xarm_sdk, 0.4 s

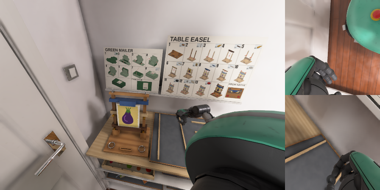R 307 -551 931, -1 2 -100, 91 -42 -2, 7, tips 18 31 107, 18 61 109, 7 45 65, -10 42 58, -22 41 52. L 4 360 482, -68 16 -72, -73 -9 67, 25, tips 15 -27 124, 21 -67 126, 4 -66 125, -12 -68 122, -27 -70 109. Base. Head -36 31. Camera 83 -53 1451, 68 -50 -53, -59 -81 1
right.set_servo_cartesian([306.5, -551.2, 931.4, -178.9, -0.7, 65.4])
right.set_gripper_position(66)
right.move_thumb(18.0, 30.5, 106.7)
right.move_index(18.5, 61.3, 108.6)
right.move_middle(6.6, 44.6, 64.8)
right.move_ring(-9.8, 41.6, 57.6)
right.move_little(-21.7, 40.8, 52.5)
left.set_servo_cartesian([3.9, 360.1, 482.1, 136.8, 10.5, -92.5])
left.set_gripper_position(221)
left.move_thumb(15.2, -26.7, 124.3)
left.move_index(20.9, -66.8, 125.7)
left.move_middle(4.2, -66.5, 124.9)
left.move_ring(-12.4, -67.6, 121.7)
left.move_little(-27.4, -69.6, 109.0)
base.move(0.0, 0.0, 0.0)
head.move(-35.9, 31.0)

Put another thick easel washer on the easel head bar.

right.set_servo_cartesian([357.0, -494.7, 1018.4, -177.2, -3.2, 66.5])
right.set_gripper_position(0)
right.move_thumb(17.5, 33.1, 105.1)
right.move_index(19.3, 55.7, 106.1)
right.move_middle(6.7, 44.7, 64.8)
right.move_ring(-9.9, 41.7, 57.3)
right.move_little(-21.3, 40.8, 52.5)
left.set_servo_cartesian([4.0, 360.1, 482.2, 136.8, 10.5, -92.5])
left.set_gripper_position(223)
left.move_thumb(15.4, -26.4, 124.3)
left.move_index(20.9, -66.7, 124.9)
left.move_middle(4.1, -65.8, 124.9)
left.move_little(-27.3, -70.2, 109.2)
head.move(-35.8, 31.1)
